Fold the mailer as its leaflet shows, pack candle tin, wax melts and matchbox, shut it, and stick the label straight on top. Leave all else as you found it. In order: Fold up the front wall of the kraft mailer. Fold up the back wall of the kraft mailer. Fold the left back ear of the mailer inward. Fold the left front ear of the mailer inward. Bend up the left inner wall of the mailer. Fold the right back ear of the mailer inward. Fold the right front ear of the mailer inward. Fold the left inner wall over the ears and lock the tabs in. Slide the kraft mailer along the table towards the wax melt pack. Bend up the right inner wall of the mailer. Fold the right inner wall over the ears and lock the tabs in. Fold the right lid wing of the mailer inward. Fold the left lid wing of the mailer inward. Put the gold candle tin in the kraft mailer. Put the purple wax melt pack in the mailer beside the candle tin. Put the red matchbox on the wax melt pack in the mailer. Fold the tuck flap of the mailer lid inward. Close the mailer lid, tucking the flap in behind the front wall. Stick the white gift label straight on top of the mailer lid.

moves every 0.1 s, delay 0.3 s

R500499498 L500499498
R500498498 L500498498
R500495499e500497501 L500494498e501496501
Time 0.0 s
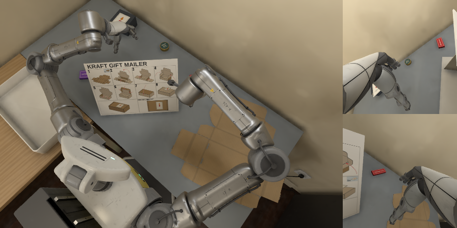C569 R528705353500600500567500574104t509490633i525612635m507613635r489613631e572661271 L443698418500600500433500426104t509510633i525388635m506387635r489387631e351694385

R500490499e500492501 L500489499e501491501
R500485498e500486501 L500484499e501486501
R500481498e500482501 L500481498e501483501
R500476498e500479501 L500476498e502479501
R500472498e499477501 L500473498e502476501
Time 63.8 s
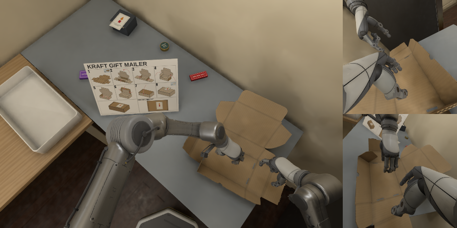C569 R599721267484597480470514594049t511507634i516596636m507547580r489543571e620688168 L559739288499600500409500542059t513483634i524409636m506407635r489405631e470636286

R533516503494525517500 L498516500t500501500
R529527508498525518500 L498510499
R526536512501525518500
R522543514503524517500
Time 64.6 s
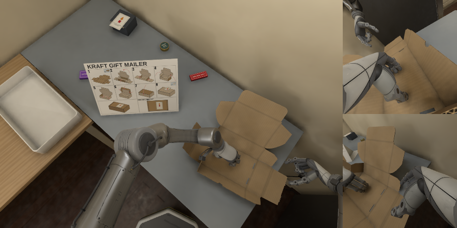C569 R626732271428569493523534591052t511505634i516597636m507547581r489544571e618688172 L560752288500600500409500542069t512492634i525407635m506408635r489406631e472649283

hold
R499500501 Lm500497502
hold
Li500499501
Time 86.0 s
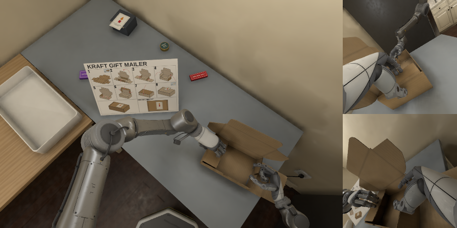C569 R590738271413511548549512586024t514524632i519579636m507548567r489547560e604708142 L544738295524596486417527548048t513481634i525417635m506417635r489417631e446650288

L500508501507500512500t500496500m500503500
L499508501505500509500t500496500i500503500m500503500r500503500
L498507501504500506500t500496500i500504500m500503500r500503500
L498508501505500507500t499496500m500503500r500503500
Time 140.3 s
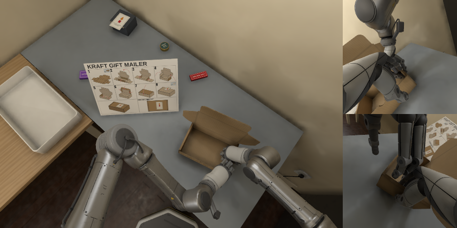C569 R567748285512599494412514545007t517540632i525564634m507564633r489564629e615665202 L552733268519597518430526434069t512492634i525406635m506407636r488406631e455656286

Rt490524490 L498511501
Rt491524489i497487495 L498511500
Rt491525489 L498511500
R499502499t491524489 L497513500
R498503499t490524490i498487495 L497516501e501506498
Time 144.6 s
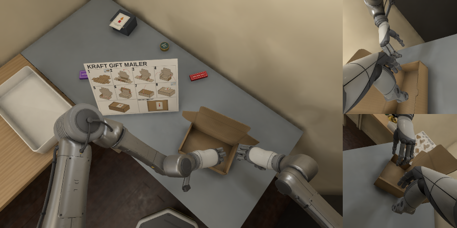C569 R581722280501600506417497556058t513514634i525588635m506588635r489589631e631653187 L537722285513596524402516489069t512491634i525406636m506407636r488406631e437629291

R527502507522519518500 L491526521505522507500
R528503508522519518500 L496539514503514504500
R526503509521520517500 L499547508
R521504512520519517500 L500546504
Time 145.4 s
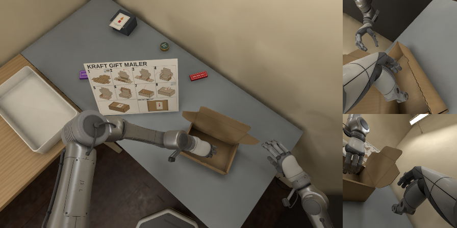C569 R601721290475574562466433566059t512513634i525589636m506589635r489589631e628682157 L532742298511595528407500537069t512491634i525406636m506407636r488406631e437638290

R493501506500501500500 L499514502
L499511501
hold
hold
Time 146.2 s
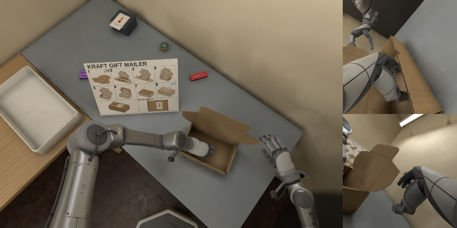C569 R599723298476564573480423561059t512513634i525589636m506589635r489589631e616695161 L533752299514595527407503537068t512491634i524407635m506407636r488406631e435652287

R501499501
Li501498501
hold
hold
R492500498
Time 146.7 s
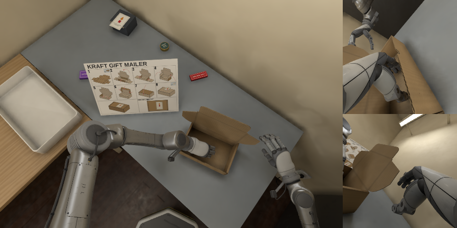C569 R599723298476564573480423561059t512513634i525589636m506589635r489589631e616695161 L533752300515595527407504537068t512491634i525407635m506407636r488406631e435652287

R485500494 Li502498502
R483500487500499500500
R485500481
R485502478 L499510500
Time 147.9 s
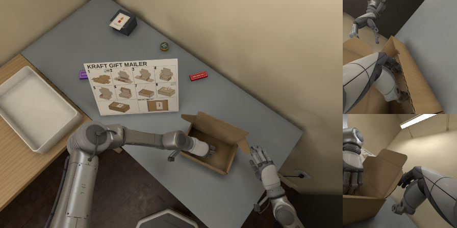C569 R582723286481564575485423562059t512513634i524588636m506589635r489589631e629680157 L533751300515595527407504537068t512491634i525407636m506407636r488406631e435652287

R474498513499518499500 Li501496500
R476497518499518500500
R479497521499517500500
R483498524499513499500i501502500
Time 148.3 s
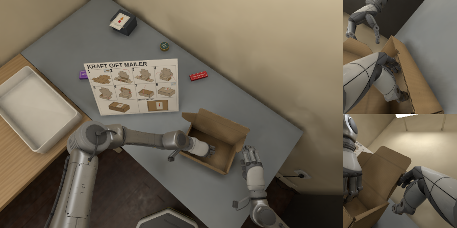C569 R573722287500564577500423564059t512513634i525588635m506589635r489589631e628678166 L533752300515595527407504537068t512491634i525407635m506407636r488406631e435652287

R488499526500510499500
R495500525
R499501522500502500500i501503500 Li502497501
R501500515
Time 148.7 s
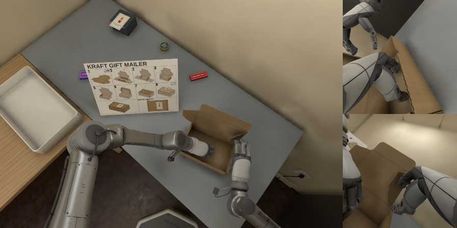C569 R567722295516564575514423563059t512513634i525588635m506589635r489589631e617686178 L532752300515595527407504537069t512491634i525406635m506407636r488406631e435652287

R500500507
R500499493
R500498482500499500500i500503500
R503499475500496500500
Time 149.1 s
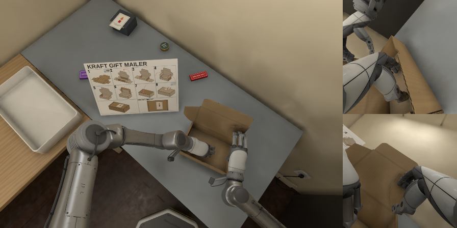C569 R566722302519564574516423562059t512513634i525588635m506589635r489589631e612688185 L532752300515595527407504537069t512492634i525406635m506407636r488406631e435652287

R508500474500492500500
R515501476500488500500 Li502498501
R519502480500484500500
R522502484500483500500i499500500
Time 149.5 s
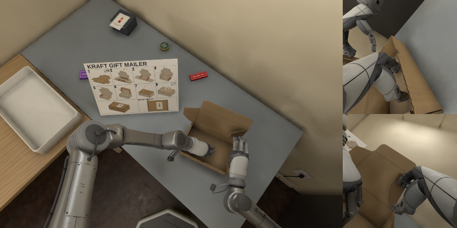C569 R566721295516564575513423563060t512513634i525590635m506589635r489589631e615688181 L532752300515595527407504537069t512492634i525406635m506407636r488406631e435652287

R524502487500485501500i500498500
R525502490499488501500i500498500
R523502493499491500500
R514501497500494500500
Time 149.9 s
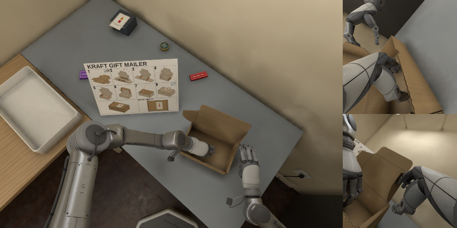C569 R573722287500564577500423564061t512513634i525591635m506589635r489589631e625680170 L532751300515595527407504537068t512492634i525407636m506407636r488406631e435652287

Li501497500
R501500500
hold
R499500498t500498500i500501500m500502500r500502500 L499505499t500502500i502495500m500498500r500498500
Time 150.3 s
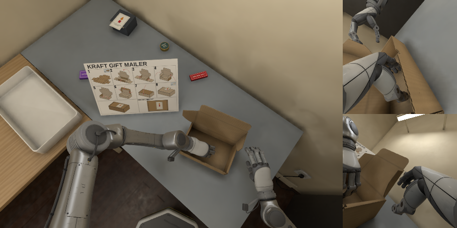C569 R580723285491564576493423564060t512513634i525589635m506589635r489589631e631675163 L532751300515595527407504537068t512492634i525407636m506407636r488406631e435652287

R491500484t499495500i500505500m500505500r500505500 L498483496i502494500
R482499469499499498500 L496458493m500498500
R473497468496492493500 L495437491t500501500i499500500
R468496479492484487500 L489434490499498499500t500498500m500502500r500502500
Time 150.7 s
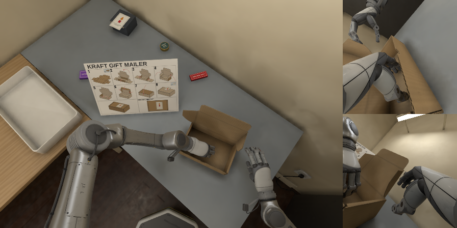C569 R580723284491564576493423564061t512512634i525589635m506590635r489591631e631675162 L532751300514595527407503537071t512492634i525405636m506406636r488405631e435652287

R468496496489479483500 L477446500494493492500t501495500i499505500m500505500r500505500
R471497510488477481500e506438561 L463462512488488484500r500505500
R472497519487476480500e496425576 L454477521485485479500t501496500i500504500m500504500r500504500
R473496520487477480500e482416584 L450486524485483477500i500505500
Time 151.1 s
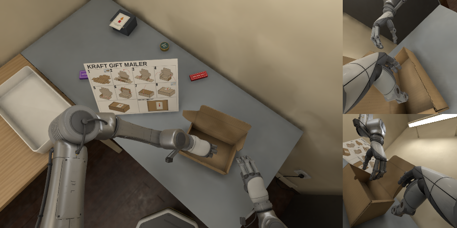C569 R569722273489571570474430567069t512508634i525594635m506594635r489594631e634668161 L530728296514595528406503535072t512492634i525402636m506406636r488405631e433630291

R476495519487477480500e467412585 L451491526486483476500i500505500m500502500
R478495518487476480500e450415582 L452493528487483475500t500499500i499500500r500501500
R478495518487476480500e435421576 L458497539490483476500t500493500i499502500m500503500
R477497519487477480500e426436567 L466502550493484478500t500499500i500502500m500500499
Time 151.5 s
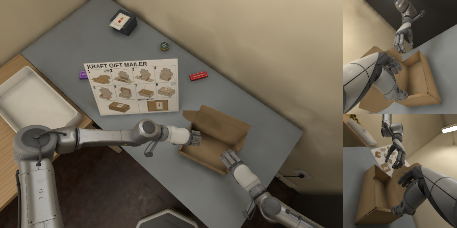C569 R558723280491584554437453562069t512508634i525594635m506594635r489594631e633641188 L513719304536592514407535511062t512488634i525408636m506410636r488410631e400644280

R479508519488479480500e427461555 L477508559498486481500t500501500m500499500
R482520519489481482500e437489543 L487511562502488484500
R489535513493487488500 L498512557503490486500
R497545508497494494500 L508510548503492489500
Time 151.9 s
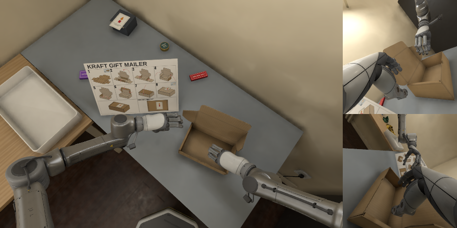C569 R549722286500593537410483541069t512508634i525594635m506594635r489594631e610611217 L498718321561578513423562486056t513484634i525411636m506412635r489411631e384668261

R503548503 L520506528503494493500
R504543501 L529503509
R502532500 L522501499
R501522500
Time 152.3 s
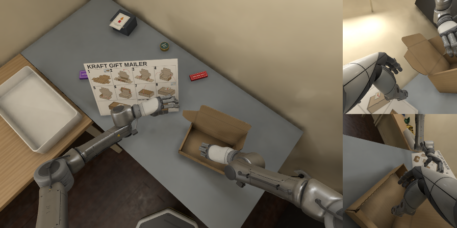C569 R545735291509595529404500527069t512508634i525594635m506594635r489594631e593614230 L497722342571566522437575480059t512487634i525412636m506411636r489411631e397682261

R501516500 L500498498
R502514500
R503510500
R504510499500501500500
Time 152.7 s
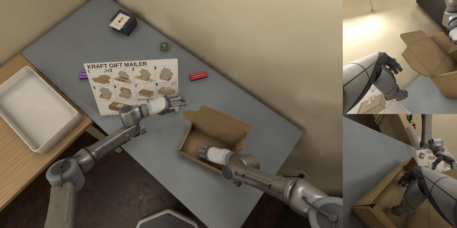C569 R546751293509595529404500527069t512508634i525594635m506594635r489594631e592628231 L505723345572564525439577479059t512487634i525412636m506411636r488411631e404686262

R503509500 L502501501
hold
Ri501499501
Ri501499502
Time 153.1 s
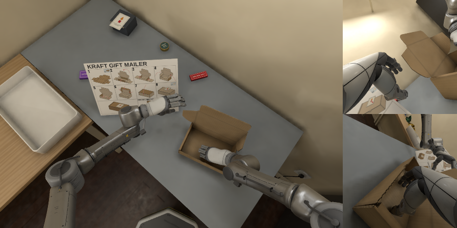C569 R547752292506595530404498527070t512508634i524594635m506594635r489594631e595633229 L505723344572564525439577479059t512487634i525412636m506411636r488411631e405686262

L501499496
L503499489
L502500482
L496500477
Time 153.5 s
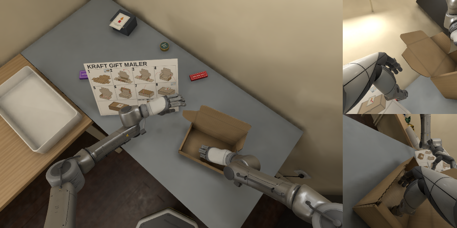C569 R547752293505595530404497527070t512508634i525594635m506594635r489594631e597634228 L505723344572564525439577479059t512487634i525412636m506411636r488411631e405686262

L492501475
L492502474
L497502475
L502502476500499500500
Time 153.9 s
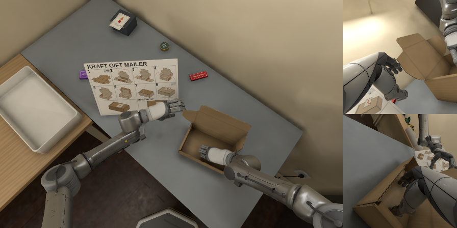C569 R547752293505595530404497527070t512508634i525594636m506594635r489594631e597635228 L505723338572564525439577479059t512487634i525412636m506411636r488411631e400688258

L507500477500495500500
L511499477500490500500
Ri501500500 L515498478500486500500i500499500
L518497479500483500500
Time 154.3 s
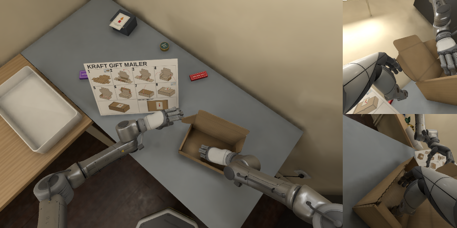C569 R546752293505595530404497527069t512508634i525593636m506594635r489594631e597635228 L503724327572564527439577478059t512487634i525412636m506411636r488411631e394691251

L521497482500482500500
L523497485501482500500i501498500
R502509500i500499500 L526497490501482500500
L529496495501482500500i502497500
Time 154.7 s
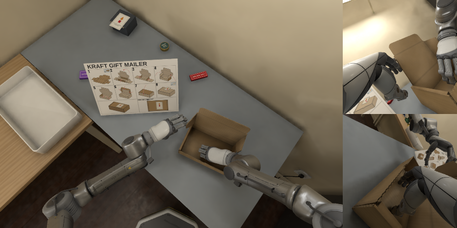C569 R546752293505595530404497527070t512508634i525594635m506594635r489594631e597635228 L509723319565565540445576466059t512487634i524413635m506411636r488411631e397705235

Ri500499500 L530497500500484500500i502496500
L529498505500487500500
L526500510500492500500
Ri501499501 L523502512500496500500i501496500
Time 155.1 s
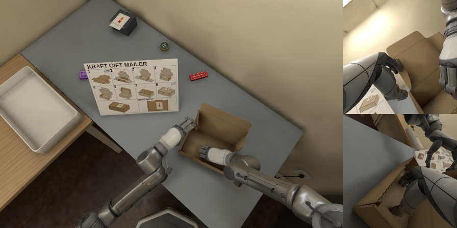C569 R546752293505595530404497527070t512508634i525594635m506594635r489594631e597635228 L518722316553564555456577454058t512487634i525413635m506411636r488411631e420721216

L517502512i500496500
Ri501498502 L510502508i500496500
L501500501i500496500
L491498491
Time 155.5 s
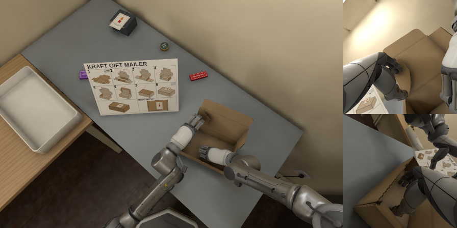C569 R547752293505595530404497527070t512508634i524595634m506594635r489594631e597635228 L526722320547564560460577449059t512487634i525412635m506411636r488411631e441725210

L482498487500502500500
L475499488500505500500i500498500
L473501492500510500500i500499500
Ri501497500 L472502498500515500500i500500501
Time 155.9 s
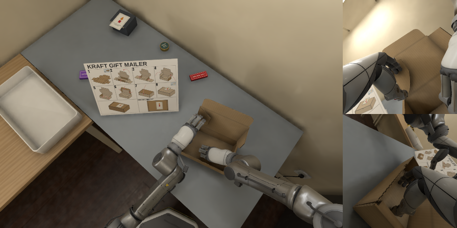C569 R547752293505595530404497527070t512508634i525594636m506594635r489594631e597635228 L527722319547564560461577449060t512487634i525410635m506411636r488411631e443725210

L472503503500517500500i500501500
L474503508499516500500i500502500
L476502512499514500500i500502500
L479501515500512500500
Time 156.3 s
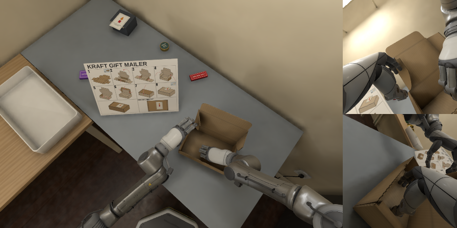C569 R547752293505595530404497527070t512508634i525594635m506594635r489594631e597635228 L516722316556564553453577457061t512487634i525408636m506411636r488411631e421722215

L484501513500508500500i500501500
L492500507
Ri500498501 L498499502
hold
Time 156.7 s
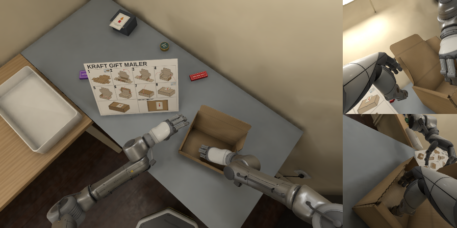C569 R546752293505595530404497527070t512508634i525593635m506594635r489594631e597635228 L508723320564564543446577465060t512487634i525410636m506411636r488411631e400709231

hold
hold
hold
L501501500
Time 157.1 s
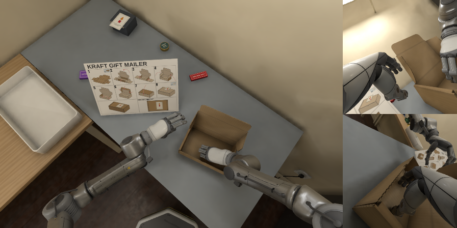C569 R546752293505595530404497527070t512508634i525594635m506594635r489594631e597635228 L506723322565564540446577466059t512487634i525411635m506411636r488411631e397706234

L502501500
hold
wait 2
R504507501499504496500 L488489491
R506505503499508496500i501499501 L477477484t500502500i500498500m500499500r500498500
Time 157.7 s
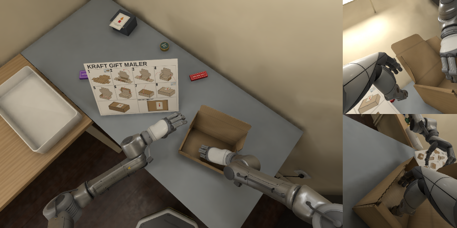C569 R546752293505595530404497527070t512508634i525593635m506594635r489594631e597635228 L506723322565564541445577466059t512487634i525411635m506411636r488411631e398706234

R508504506499512496500 L470465484499501502500t499505500i500495500m500495500r500495500
R509505507500514497500 L471458491498501503500
R510505508500515497500i499495501 L474450498497501505500m500497500
R511505507500515497500 L478445503496501506500
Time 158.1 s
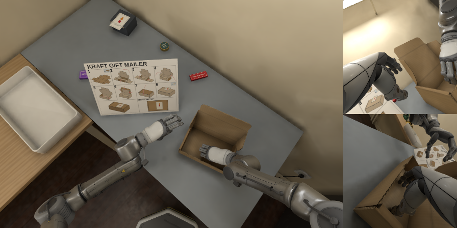C569 R547751293508595529406497533071t512508634i526596636m506594635r489594631e595632229 L500717318565564541445576466061t512488634i525410636m506410636r488410631e392704231

R512505507499515497500i499493500 L479441506496501507500
R511505507499515497500 L478442506496501507500
R509505506499513497500i499492500 L478442506496501507500
R507501503499511497500t500498500i499495500m500502500r500502500 L478441506496501507500
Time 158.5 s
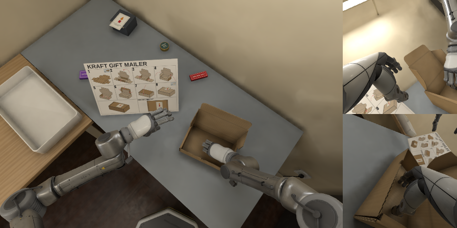C569 R550751296513595528412498548071t512508634i526597636m506594635r489594631e586627234 L490699317561570537440572464069t512492634i525406636m506406636r488406631e375685238

R503482499 L478441505496501507500
R499460496 L480445505496501506500
R495444493i500502500 L486464502498501504500
R493442491500501499500t500502500i500502500m500498500r500498500 L493484498
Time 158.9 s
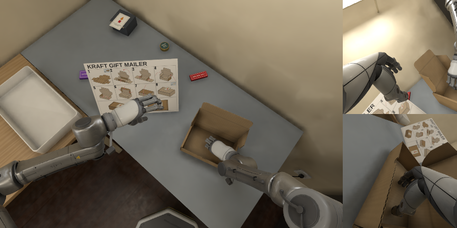C569 R553751299518595524423499563070t511507634i525593636m506595635r489595631e579625237 L479673320553579531432562460069t512492634i525406636m506406636r488406631e363651246

R497443490501502501500e493447490
R506444489502504504500i500501500e505452485
R521448484505508508500
R534453479508512512500
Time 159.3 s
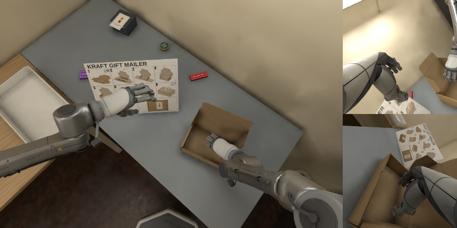C569 R551730296520595524424499565071t511507634i525593636m506595635r489595631e573604236 L474661321550582528429557459069t512492634i525406635m506406636r488406631e360624246

R543457475509515515500
R546458474510515516500
R545459475510515516500
R544460475510516516500e568499436
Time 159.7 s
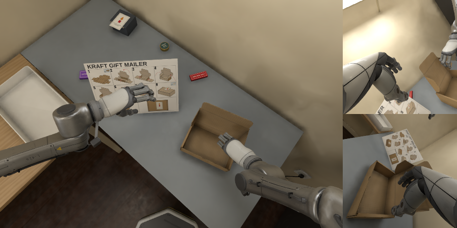C569 R558712292513595529431488571069t512508634i525593636m506594635r489594631e583586227 L474661321550582528429558459069t512492634i525406635m506406636r488406631e360625246

R544460475511516516500
R545460475511516516500
R545460475511516516500
R542463476510515515500
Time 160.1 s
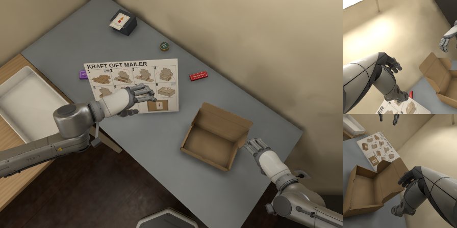C569 R578693281499591542457462582069t512508634i525593636m506594635r489594631e610582205 L474661321550582528429557459069t512492634i525406635m506406636r488406631e360625246

R527475484507509510500
hold
hold
R500500501
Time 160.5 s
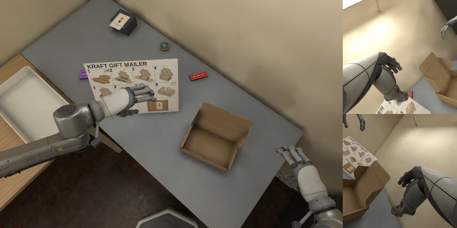C569 R593679274492584554481445582069t512508634i525593636m506594635r489594631e629583177 L474661321550582528429557459069t512492634i525406635m506406636r488406631e360625246

hold
hold
hold
hold
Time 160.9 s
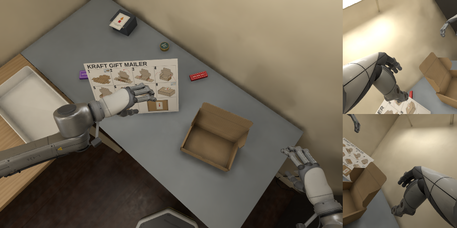C569 R595676273490582556486443581069t512508634i525593636m506594635r489594631e631584172 L474661321550582528429557459069t512492634i525406635m506406636r488406631e360625246

R500499498
R500499497 L499499497
hold
hold
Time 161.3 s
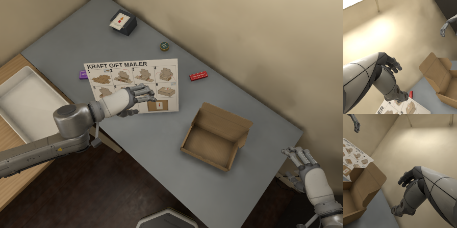C569 R596676272490582557486443581069t512508634i525593636m506594635r489594631e631584172 L474661321550582529429557459069t512492634i525406635m506406636r488406631e360625246

hold
hold
L500499498
B501504497
B504512492
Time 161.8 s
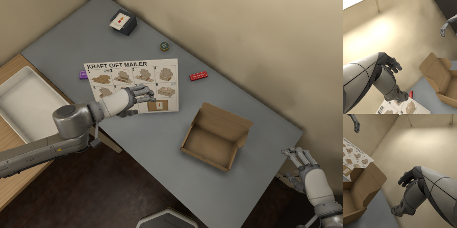C569 R595676272490582557486443581069t512508634i525593636m506594635r489594631e631584171 L474661320550582529429557459069t512492634i525406635m506406636r488406631e360624246

B507522486
B509531481
B511539477
B514546472
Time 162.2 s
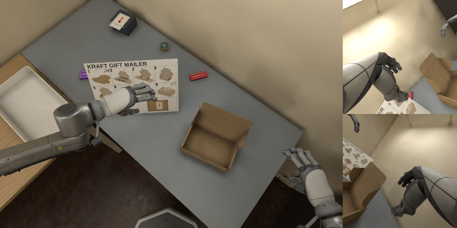C569 R596676272491582557487442581069t512508634i525593636m506594635r489594631e630584171 L475660322550582528428557461069t512492634i525406635m506406636r488406631e359624248

B517552467
B519557463
B520562461
B521565459
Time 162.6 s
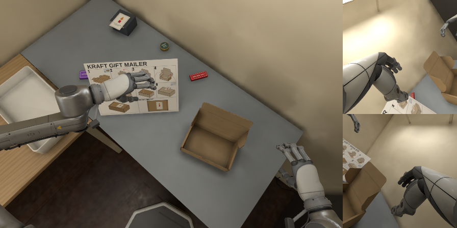C569 R591676276495582557493443582069t512508634i525593636m506594635r489594631e619584173 L474661335552582524426557466069t512492634i525406635m506406636r488406631e355625267

B522568458
B523568457
B523568457
B522566458
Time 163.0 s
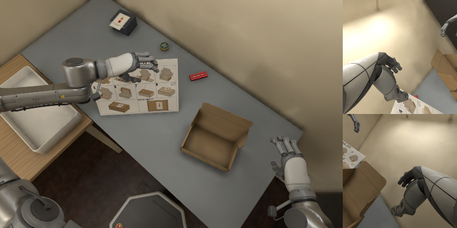C569 R586676281501582557501443582069t512508634i525593636m506594635r489594631e602584176 L476661351554582519423557473069t512492634i525406635m506406636r488406631e350625299

B520564460
B519560463
B517554466
B515547470
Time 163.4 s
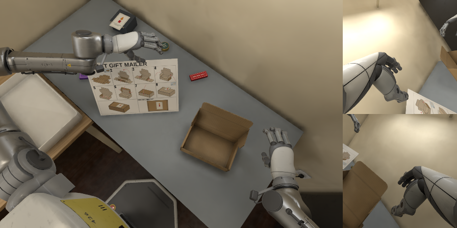C569 R579676290509582557512443581069t512508634i525593636m506594635r489594631e584584182 L480661375556582511420557484069t512492634i525406635m506406636r488406631e348624335

B513541474
B511533479
B508525485
B505515490
